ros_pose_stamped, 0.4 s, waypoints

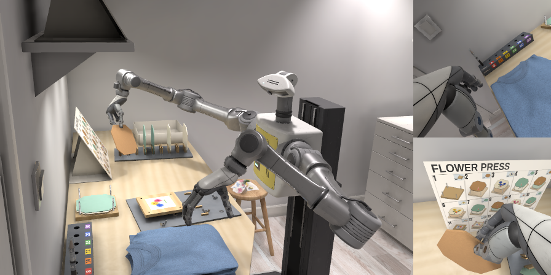R 671 -471 234, -23 46 -86, 72 -52 -47, 0, tips 17 41 134, 25 57 135, 7 57 135, -11 46 60. L 490 464 230, 0 0 -100, -100 0 0, 104, tips 9 10 133, 25 -112 135, 7 -113 135, -11 -113 131. Base. Camera 776 1434 772, -26 -92 -30, -96 26 2
right_pose: {position: {x: 0.6713, y: -0.4714, z: 0.2345}, orientation: {x: -0.870, y: -0.415, z: 0.005, w: 0.265}}
right_gripper: {position: 0.0000}
right_thumb: {thumb_x: 0.0170, thumb_y: 0.0412, thumb_z: 0.1339}
right_index: {index_x: 0.0254, index_y: 0.0570, index_z: 0.1352}
right_middle: {middle_x: 0.0068, middle_y: 0.0568, middle_z: 0.1349}
right_ring: {ring_x: -0.0112, ring_y: 0.0464, ring_z: 0.0601}
left_pose: {position: {x: 0.4898, y: 0.4635, z: 0.2296}, orientation: {x: 0.707, y: -0.707, z: -0.001, w: 0.001}}
left_gripper: {position: 0.1037}
left_thumb: {thumb_x: 0.0088, thumb_y: 0.0099, thumb_z: 0.1331}
left_index: {index_x: 0.0249, index_y: -0.1125, index_z: 0.1348}
left_middle: {middle_x: 0.0065, middle_y: -0.1126, middle_z: 0.1353}
left_ring: {ring_x: -0.0114, ring_y: -0.1132, ring_z: 0.1313}
base: {forward: 0.0000, left: 0.0000, turn_left: 0.000}

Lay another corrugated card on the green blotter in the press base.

right_pose: {position: {x: 0.7292, y: -0.3226, z: 0.1917}, orientation: {x: -0.890, y: -0.237, z: 0.005, w: 0.390}}
right_thumb: {thumb_x: 0.0171, thumb_y: 0.0514, thumb_z: 0.1303}
right_index: {index_x: 0.0239, index_y: 0.0509, index_z: 0.1328}
right_middle: {middle_x: 0.0063, middle_y: 0.0512, middle_z: 0.1322}
right_ring: {ring_x: -0.0112, ring_y: 0.0463, ring_z: 0.0604}
left_pose: {position: {x: 0.4898, y: 0.4638, z: 0.2295}, orientation: {x: 0.707, y: -0.707, z: 0.000, w: 0.001}}
base: {forward: 0.0001, left: 0.0000, turn_left: 0.000}
